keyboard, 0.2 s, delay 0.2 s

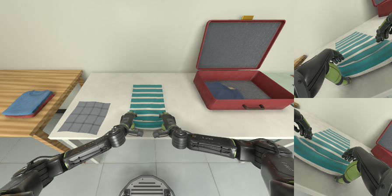R 91 596 354, -20 92 34, 1 -35 94, 68, tips 15 3 125, 21 87 125, 4 86 125, -12 86 122, -28 88 109. L -80 596 361, 20 92 34, 0 35 -94, 66, tips 15 -5 125, 21 -87 126, 4 -86 125, -13 -86 121, -27 -86 110. Base. Head 0 46. Camera 626, 0 72 70, 100 0 0

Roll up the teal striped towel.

R> w1 k1 x15 thumb 0 4 0 index 0 -4 0 middle 0 -3 0 ring 0 -4 0 little 1 -3 0 L> f1 w2 k2 x12 thumb 0 -3 0 index 0 3 0 middle 0 3 0 ring 0 4 0
